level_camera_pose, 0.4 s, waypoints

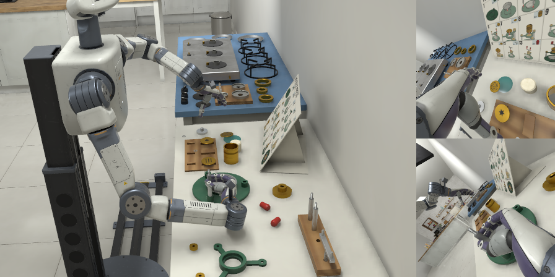R -29 950 1483, -74 5 67, 67 0 74, 10, tips 16 33 125, 24 58 125, 6 58 125, -10 43 56, -22 42 51. L -17 876 1915, 0 100 0, -67 0 -74, 96, tips 15 28 114, 21 -122 114, 4 -123 115, -12 -122 112, -29 -119 91. Base. Camera 1047, -2 47 88, 100 4 0
R493737621426505567567500574010t500500500i500500500m500500500r500500500l500500500 L496719729500600500433500426096t500500500i500500500m500500500r500500500l500500500 B500500500

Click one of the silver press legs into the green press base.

R493739621426505567567500574000t501525490i499490496m499487493 Lm500500499l500499499
